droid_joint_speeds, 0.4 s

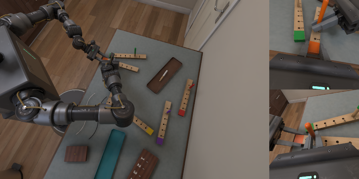R joints 89 39 -109 121 -18 -28 -83, 545 -60 43, 49 66 -57, 80 -60 0, 11. L joints 71 31 -92 124 -27 -45 -86, 501 -14 18, 52 -66 -54, -79 -61 0, 34. Torso joints 603. Base. Camera 346 -584 869, 23 28 -93, 83 -56 4

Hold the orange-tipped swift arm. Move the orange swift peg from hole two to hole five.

[0.03, 0.00, 0.01, 0.01, -0.03, 0.01, 0.04, 1.00, 0.04, -0.04, -0.03, -0.04, -0.11, 0.02, 0.11, 1.00, 0.000, 0.000, 0.000, 0.000]
